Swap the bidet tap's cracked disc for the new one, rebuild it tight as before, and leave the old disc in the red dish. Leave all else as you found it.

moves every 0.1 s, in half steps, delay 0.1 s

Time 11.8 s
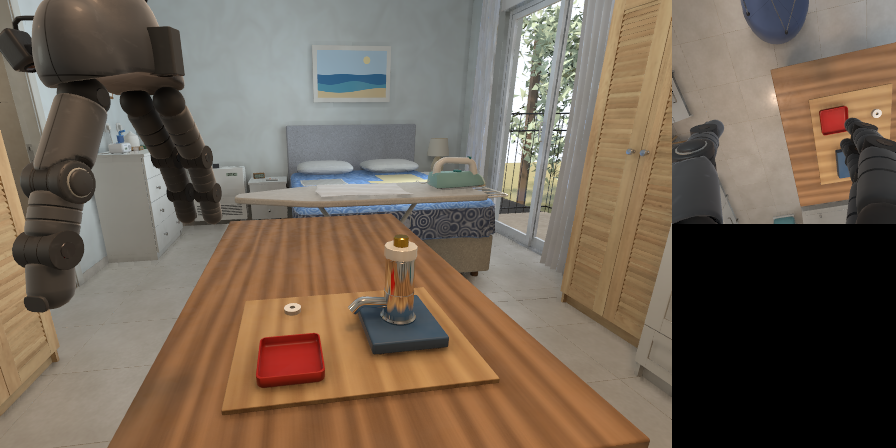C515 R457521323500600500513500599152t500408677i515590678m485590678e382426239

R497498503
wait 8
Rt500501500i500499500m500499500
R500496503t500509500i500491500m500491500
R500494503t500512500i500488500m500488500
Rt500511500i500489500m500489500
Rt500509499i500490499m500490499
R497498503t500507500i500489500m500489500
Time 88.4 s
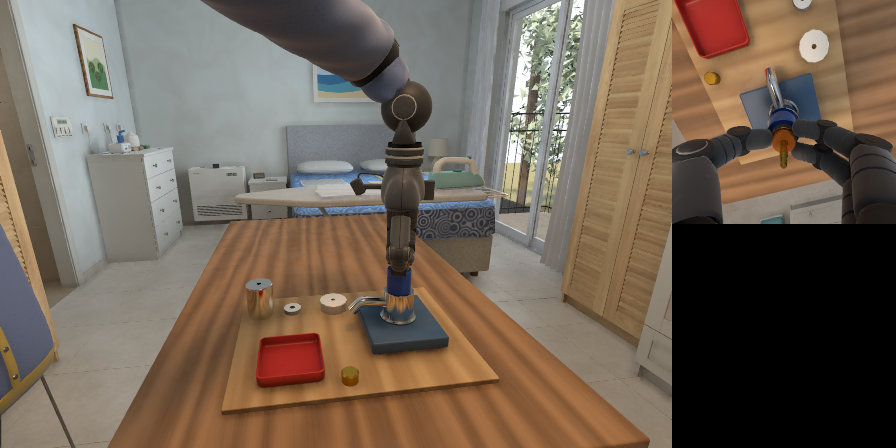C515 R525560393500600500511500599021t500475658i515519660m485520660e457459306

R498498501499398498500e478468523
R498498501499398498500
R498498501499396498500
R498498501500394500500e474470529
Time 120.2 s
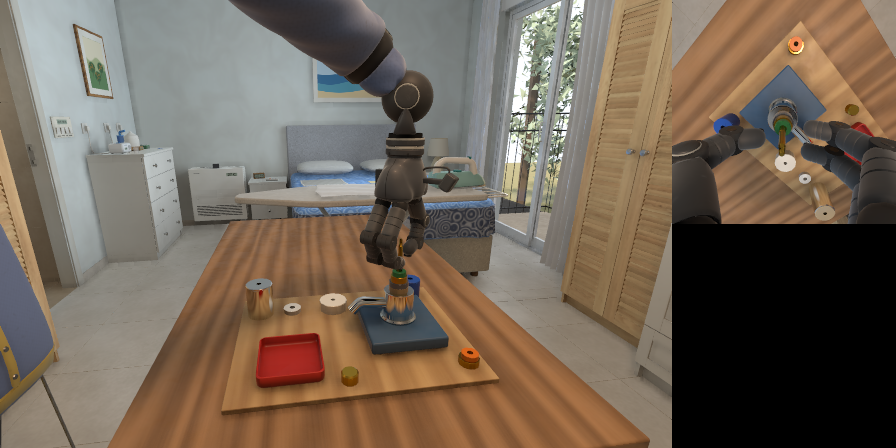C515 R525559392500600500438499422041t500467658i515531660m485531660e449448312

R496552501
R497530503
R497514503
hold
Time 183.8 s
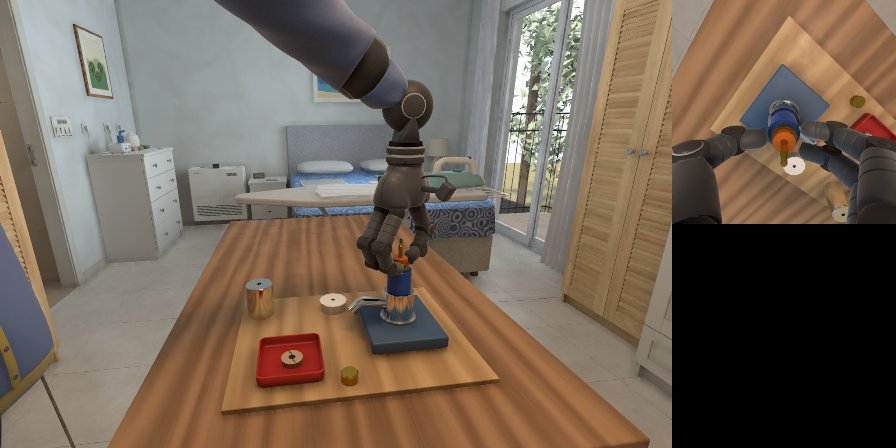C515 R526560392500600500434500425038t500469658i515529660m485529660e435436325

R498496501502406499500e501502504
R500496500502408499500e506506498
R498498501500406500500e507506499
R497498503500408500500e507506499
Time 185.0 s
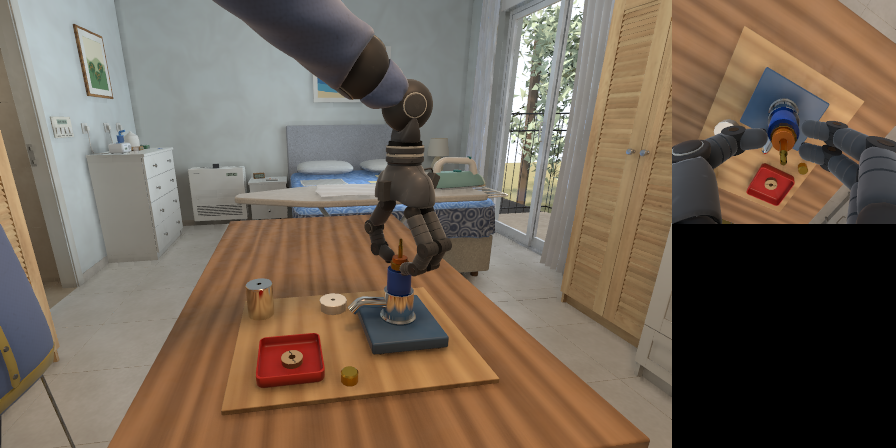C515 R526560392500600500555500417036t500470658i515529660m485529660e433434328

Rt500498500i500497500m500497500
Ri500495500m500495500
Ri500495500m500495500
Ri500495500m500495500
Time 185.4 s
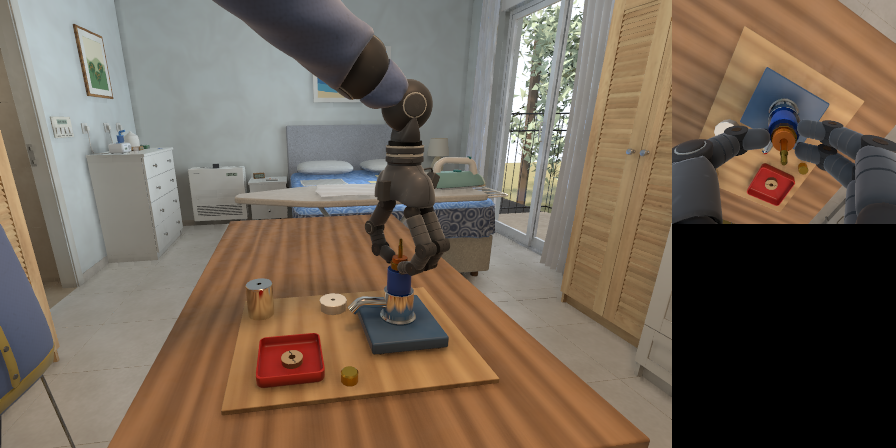C515 R526560392500600500555500417029t500472659i515523660m485523660e433434328

Rt500504500i500499500m500499500
Rt500507499i500498499m500498499
Rt500509497i500496498m500496498
Rm500495497
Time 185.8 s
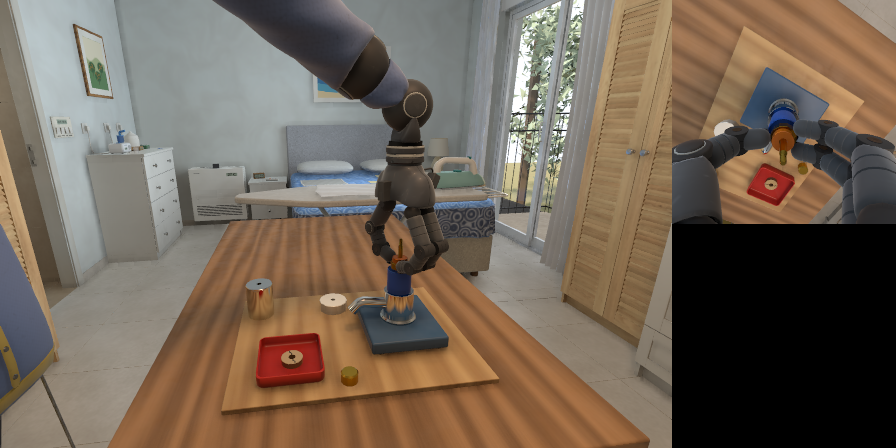C515 R526560392500600500555500417024t500473659i515520660m485520660e433434328

Rt500508496i500493497m500493497
R498498501500510500500t500507497
R498498501500548500500
R498498501500586500500
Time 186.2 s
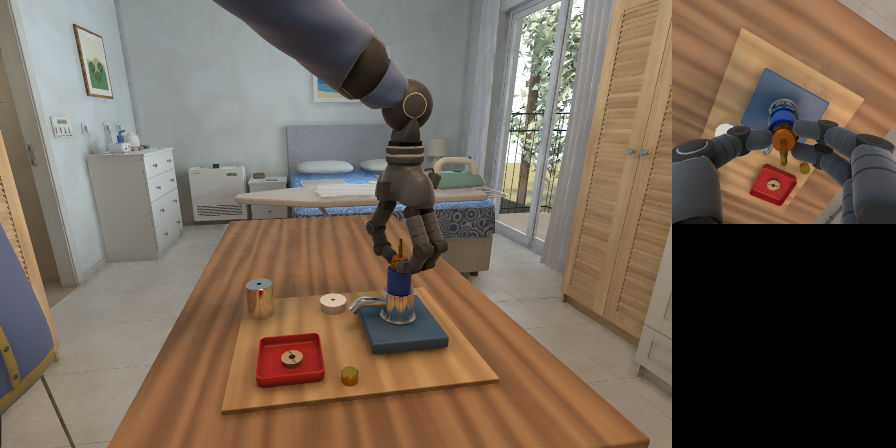C515 R526560392500600500549500413022t500475658i515520660m485520660e433434328

R498498501500600500500
R498498501500604500500
R498500501500604500500
R498500501500602500500
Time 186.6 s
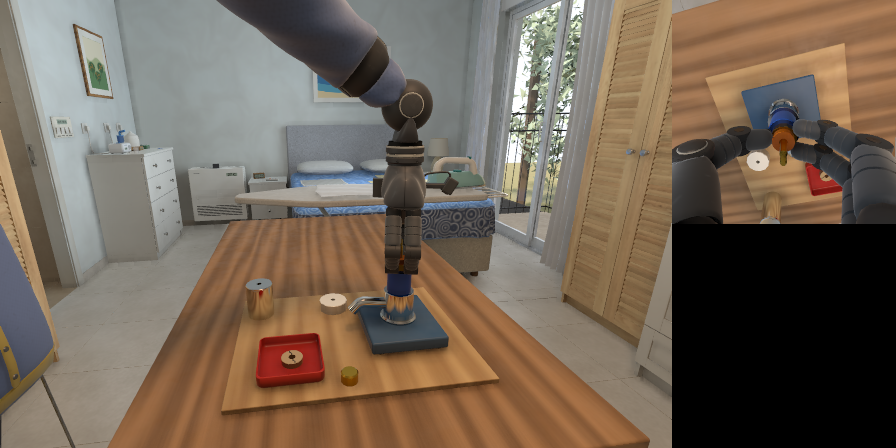C515 R526560392500600500475500403022t500475658i515519660m485520660e439439320

R498500501500604500500
R498500501500604500500
R500500503498602501500
R500500503498604501500
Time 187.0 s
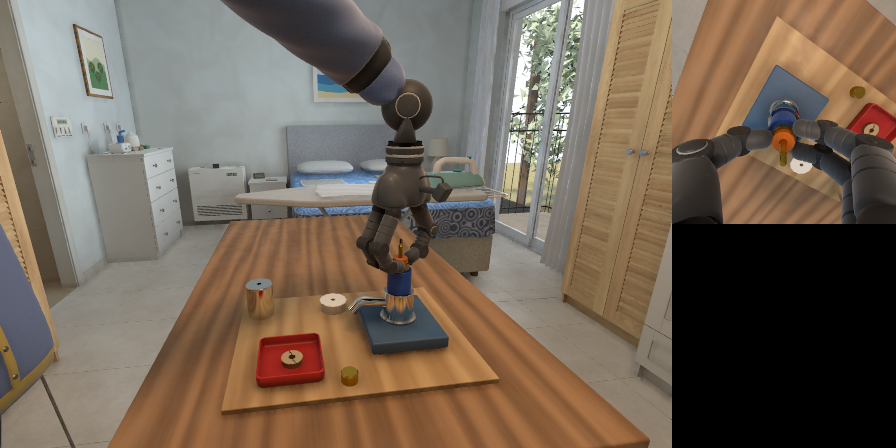C515 R526560392500600500414500449022t500475658i515519660m485520660e447446313

R500500503500604500500e530538486
R498500501500604500500
R500500503500602500500
R500500503500602500500
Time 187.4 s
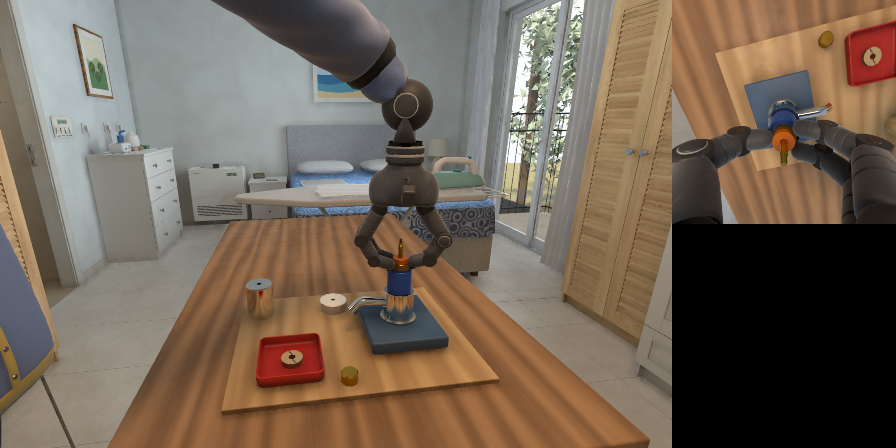C515 R525560392500600500403500525022t500475658i515519660m485520660e453453309

R500500503500602500500e525536495
R500500503498604501500
R500500503498602501500
R500500503500598500500e522534495
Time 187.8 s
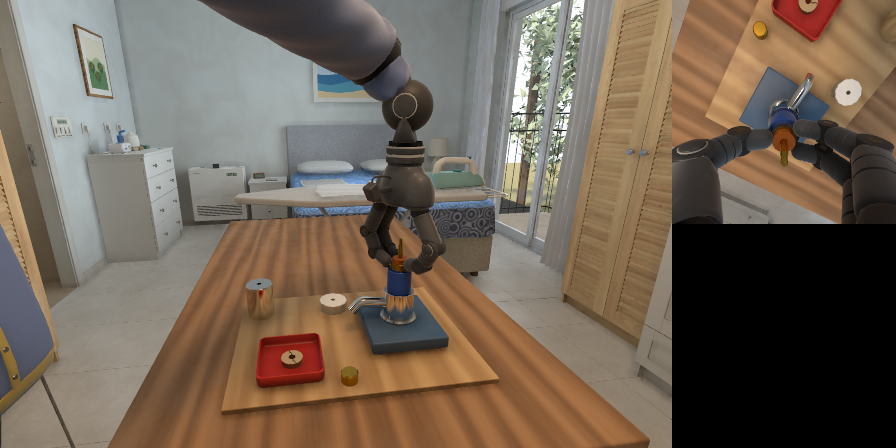C515 R525560392499600500449500586022t500476658i515520660m485520660e458461306

R500500503499598498500
R500500503500598500500
R501500502500598500500e517530499
R500500500498596501500e511520504
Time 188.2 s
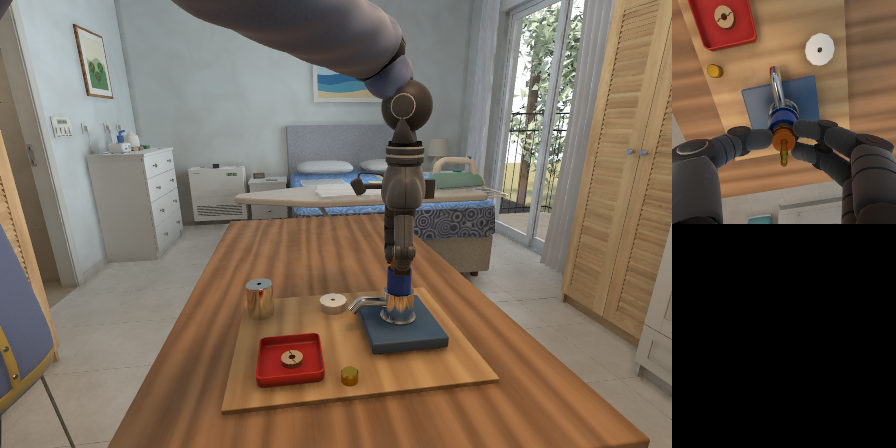C515 R525560392500600501521499598022t500476658i515520660m485520660e462467304

R498500501498594501500e505512506
R500502500500594500500e504506505
R500500500500594500500e504506505
R500500500500594500500e504506505
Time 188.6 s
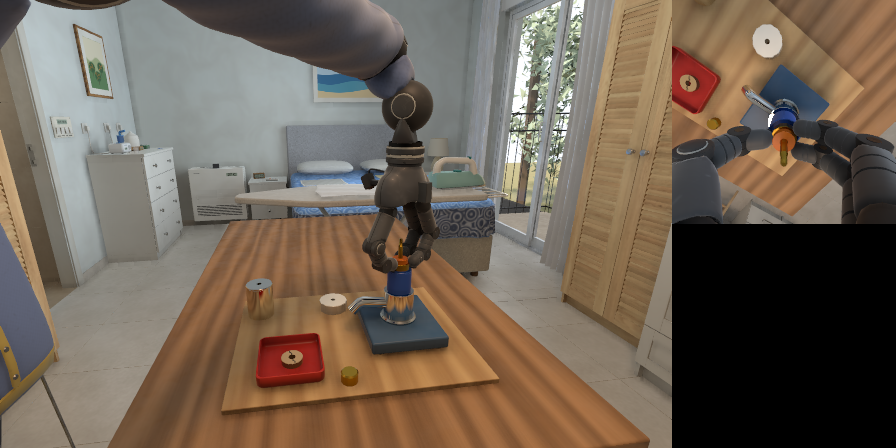C515 R526560392500600500580500560022t500475658i515520660m485520660e463469303

R500500500500578500500e504506505
R500500500500542500500
hold
hold
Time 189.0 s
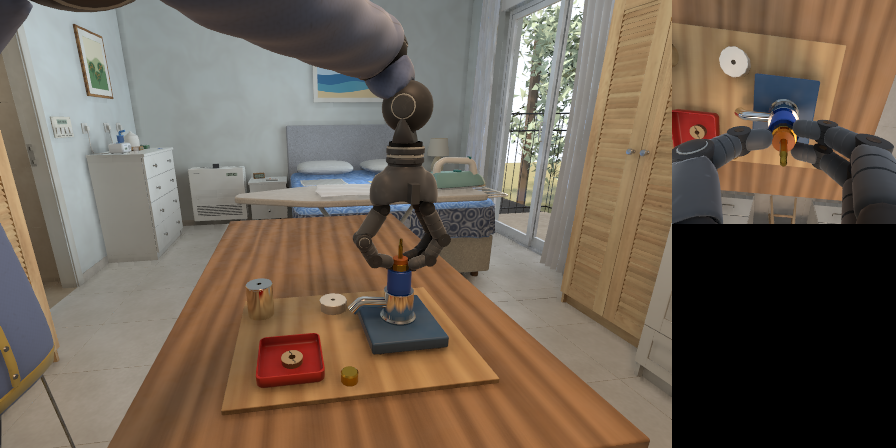C515 R526560392500600501598500518022t500475658i515519660m485519660e463469303

Rt500506498i500495497m500494497e498496507
R498500501500496500500t500502499i500498499m500497499
Rt500499500i500501500m500501500e496494508
R498500501500488500500t500498500i500502500m500502500
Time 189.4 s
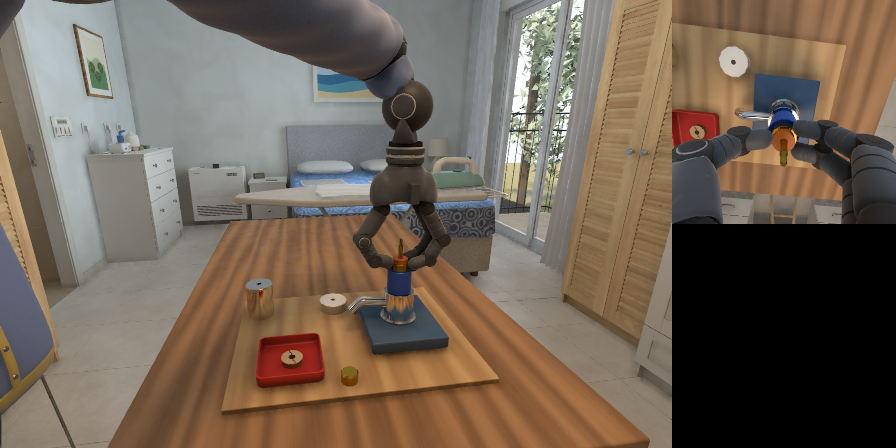C515 R526560392500600501598500519022t500475658i515520660m485519660e462468303

R498500501499454498500t500497500i500504500m500504500
R498500501499420498500t500496500i500504500m500505500
R497498503500404500500t500493501i500509500m500508500e486476514
R497496503500400500500t500497500i500507500m500507500
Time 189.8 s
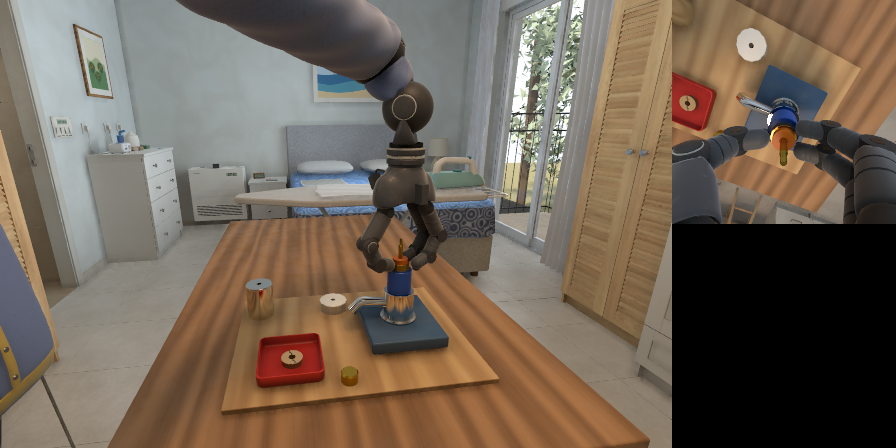C515 R526560392500600500582500557030t500471658i515523660m485523660e461466304

R497496503500400500500
R498498501500398500500t500501500e484474515
R498498501500398500500
R498496501500398500500e480472519
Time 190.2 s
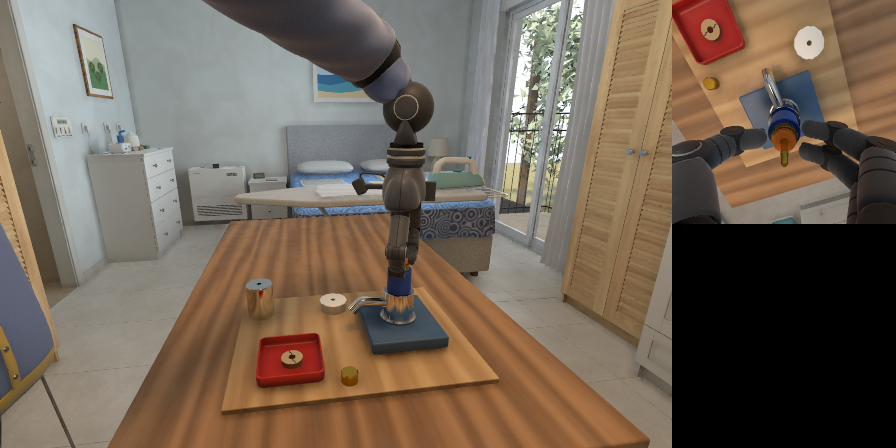C515 R526560392500600500520500598038t500469658i515529660m485529660e457459307

R497496503502398499500
R497496503502398499500
R498496501499398498500e475470526
R498498501499398498500
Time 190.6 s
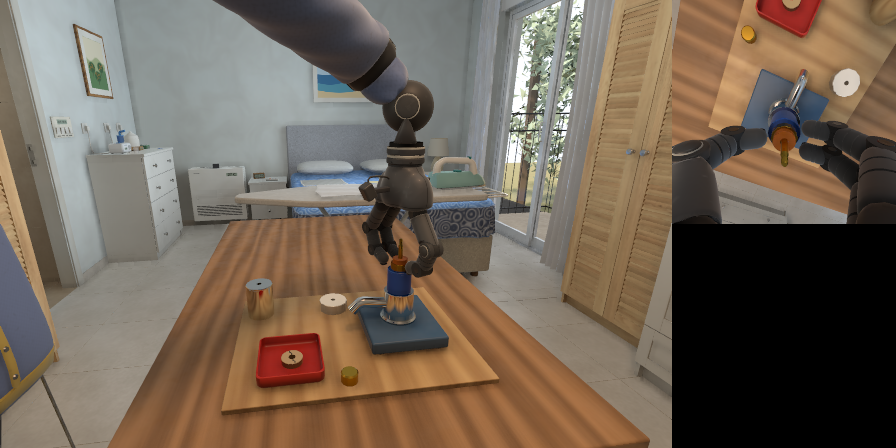C515 R526560392500600500445500583038t500469659i515530660m485530660e452452310

R497496503500398500500e473470527
R498496501500398500500
R498496501502396499500
R498498501502396499500
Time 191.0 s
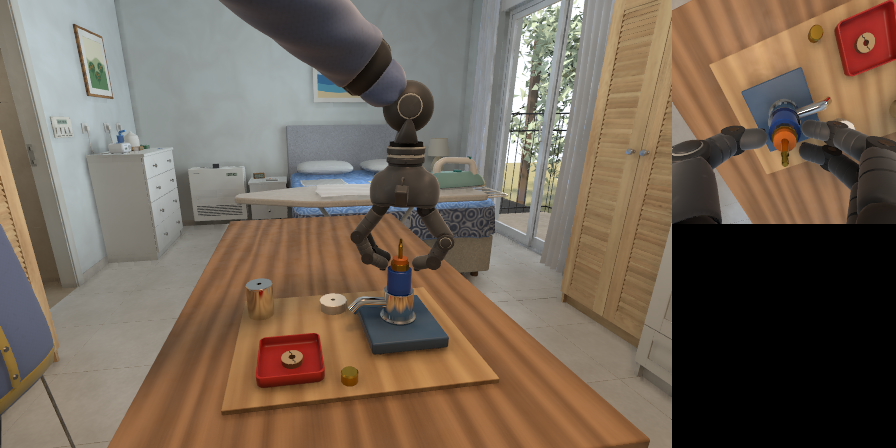C515 R526560393500600500402500520038t500469659i515530660m485530660e445444316

R497498500500398500500e473476533
R497496503500398500500
R497496503502398499500
R498498501502398499500
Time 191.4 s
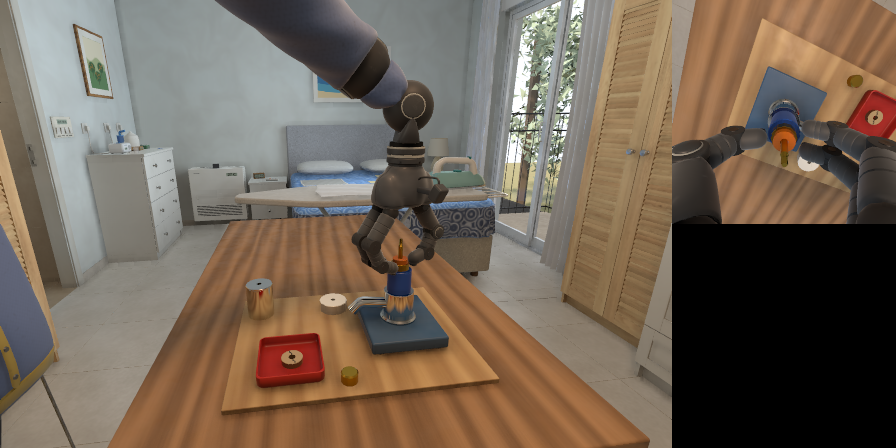C515 R526560392499600500417499445038t500469659i515530660m485530660e438438323

R498498501502402499500
R498496501500406500500e493496516
R498496501499406498500e504504505
R498498501502406499500e506506498
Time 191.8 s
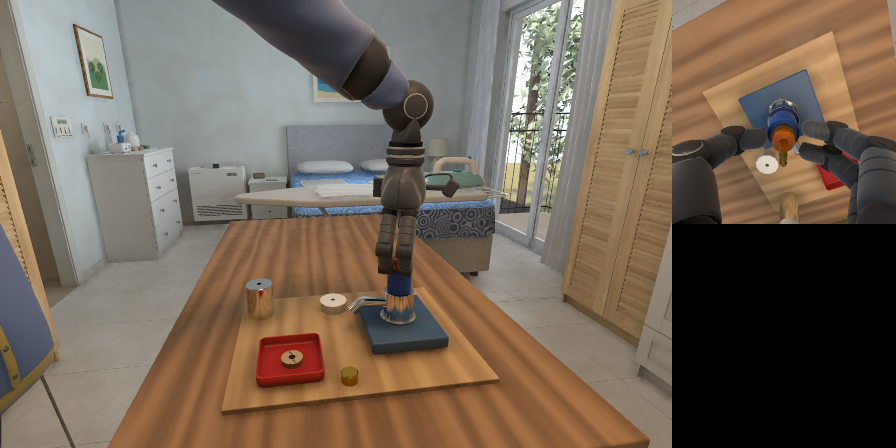C515 R526560392500600500476500403038t500469659i515530660m485530660e433434328

R498498501500406500500e506506501
R497496503500408500500e507506502
R495496504500420500500e506506501
R498498501500454500500
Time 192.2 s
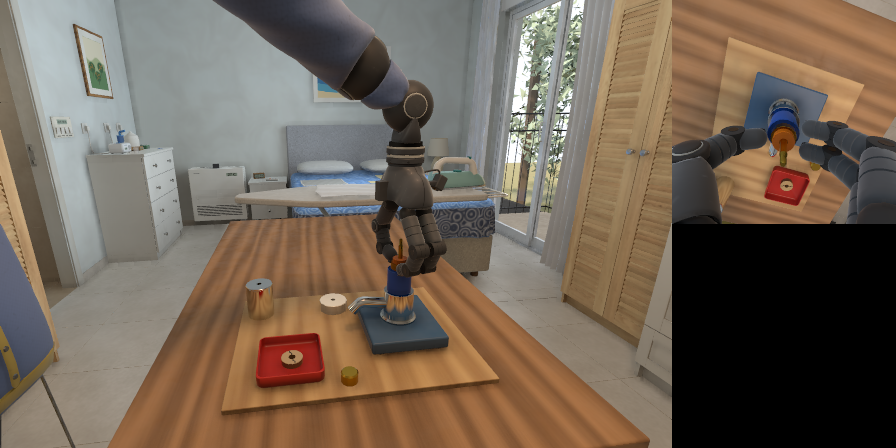C515 R526560392500600500544500410038t500469659i515530660m485530660e433434327

R498498501
hold
hold
Rt500507500i500494500m500494500
Rt500505500i500495500m500495500
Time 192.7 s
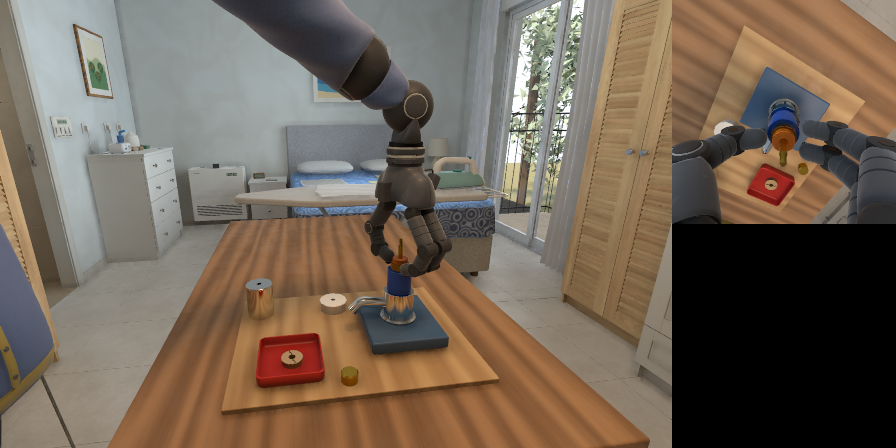C515 R526560392500600500555500417038t500469659i515530660m485530660e433434327

Rt500503499i500498499m500498499
Rt500498500i500496500m500496500
Ri500495500m500495500
Ri500496500
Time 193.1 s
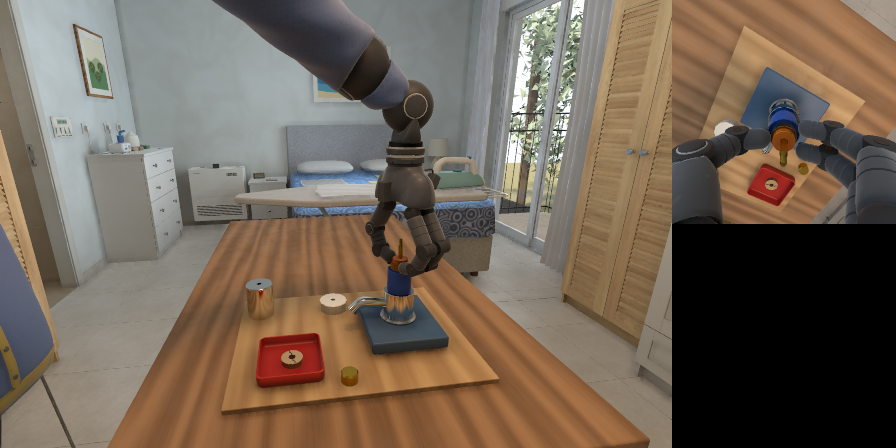C515 R526560392500600500555500417030t500473658i515525659m485525660e433434327

Ri500495500m500495500
Rt500503499i500499500m500499499
Rt500502500m500499500
Rt500506500i500498500m500498500
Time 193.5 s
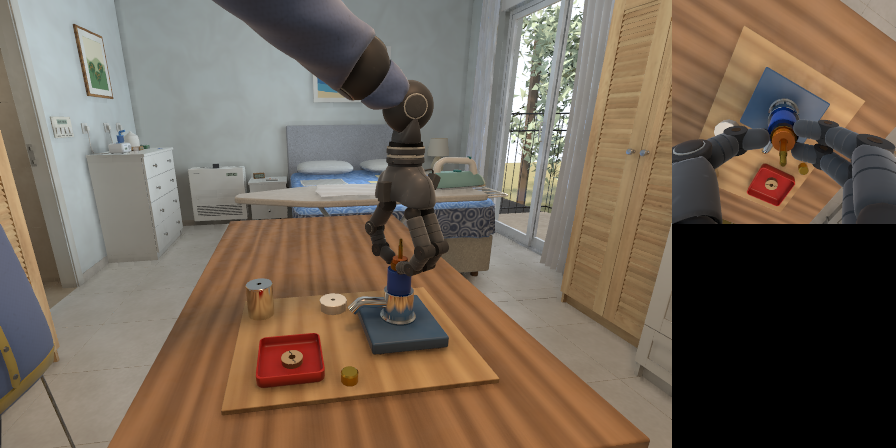C515 R526560392500600500555500417025t500472658i515520660m485520660e433434327

Rt500506500
Rt500504499i500498499m500498499
Rt500506497i500495498m500495498
Rt500508495i500493496m500493496
R498498501499512498500i500493497
R498498501499552498500t500509496i500492497m500491496
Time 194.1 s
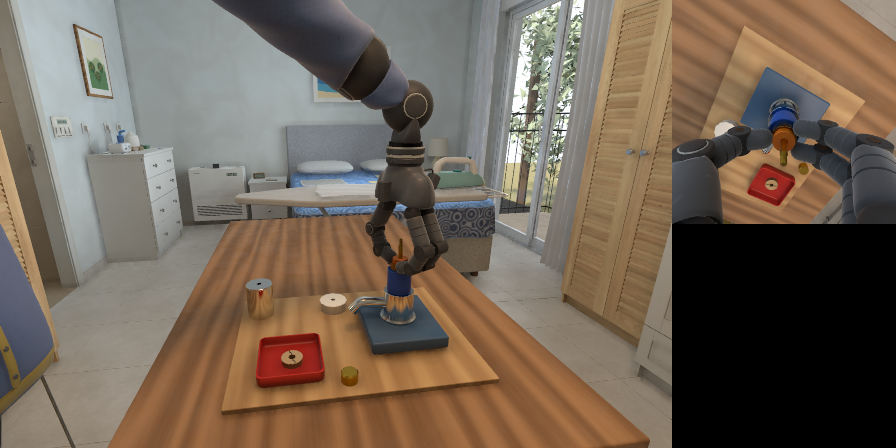C515 R526560392500600500554500416021t500476658i515520660m485519660e433434327

R498498501500588500500
R498498501500602500500
R498498501500604500500
R498498501500602500500
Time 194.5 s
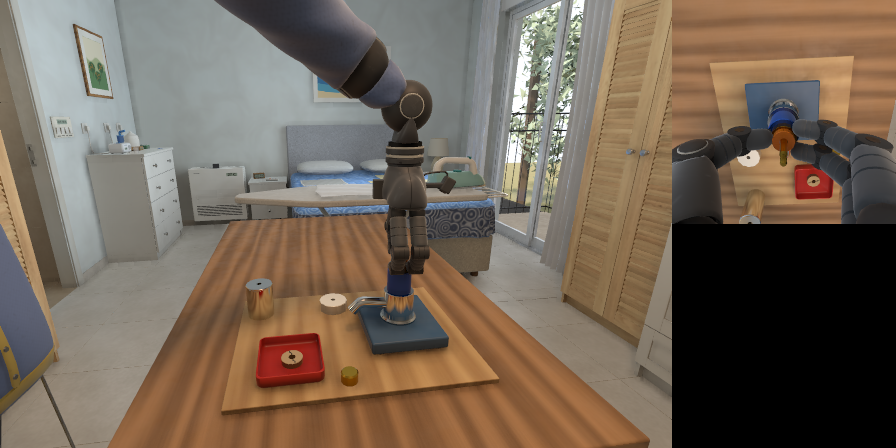C515 R526560392500600500493500400021t500476658i515519660m485519660e438438322

R498498501500604500500
R500498503500604500500
R500498503500604500500
R498500501500604500500
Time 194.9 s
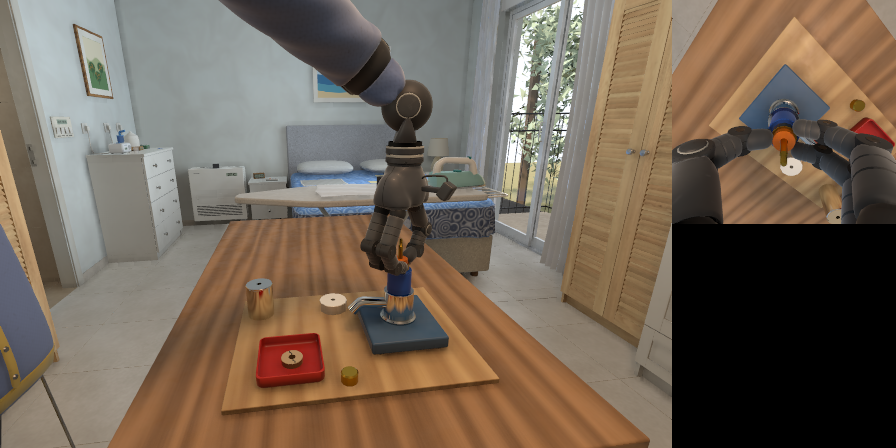C515 R526560392500600500424500435021t500476658i515519660m485519661e445444315

R498500501500602500500e531538485
R500500503500602500500
R500500503500604500500
R500500500500604500500e528538490
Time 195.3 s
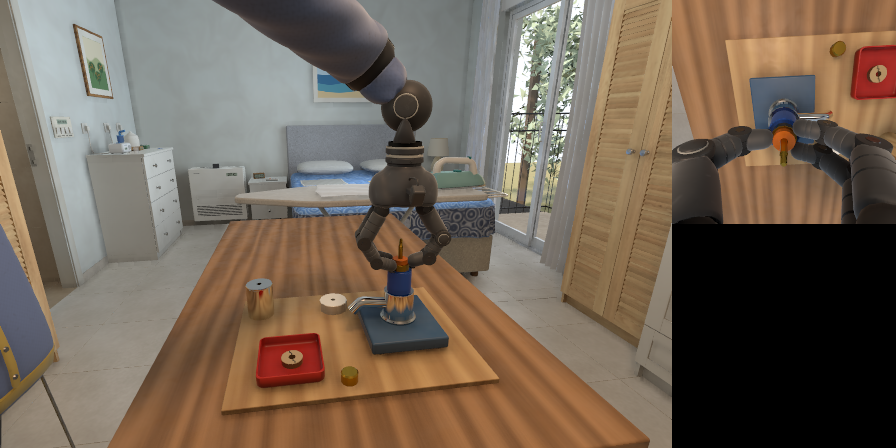C515 R526560392500600500400500507021t500476658i515519660m485519661e451452310

R500500500500602500500
R500500503500602500500
R500500503500602500500e525538495
R500500503500600500500
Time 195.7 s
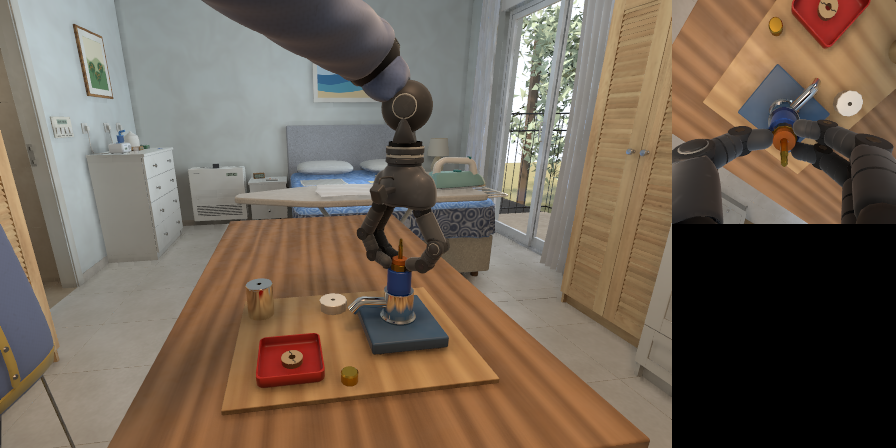C515 R526560392500600500435500576021t500476658i515520660m485520661e457459306

R500500503500600500500
R500500503500600500500e519532498
R500500503498598501500
R498500501498596501500
